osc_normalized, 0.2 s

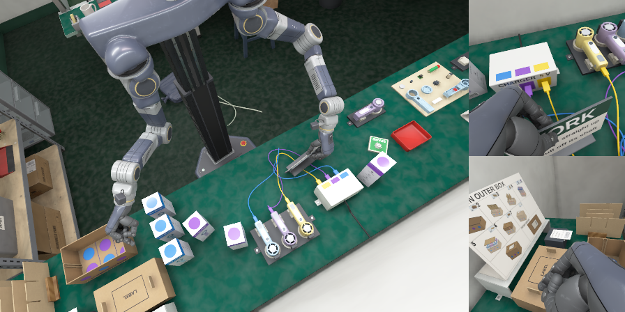R 419 -524 306, 71 -3 -71, -6 -100 -1, 0, tips 21 44 80, 17 46 124, 7 44 74, -10 40 66, -22 39 60. L 475 221 108, -27 -44 -86, -96 2 29, 0, tips 15 -36 124, 20 -50 125, 4 -50 125, -12 -49 122, -27 -48 109. Base. Camera 739 -220 1111, -42 16 -90, 56 82 -12

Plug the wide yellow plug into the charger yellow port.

[0.000, 0.000, 0.000, 0.000, 0.000, 0.000, 1.00, 0.000, 0.000, 0.000, 0.000, 0.000, 0.000, 0.000, 0.000, 0.000, 0.000, 0.000, 0.000, 0.000, 0.000, 0.000, 0.000, 0.000, 0.000, 0.000, 0.000, 0.000, 1.00, -0.010, 0.104, 0.035, 0.001, -0.068, 0.022, -0.001, -0.016, 0.005, -0.003, -0.017, 0.006, 0.000, 0.000, 0.000, 0.000, 0.000, 0.000]
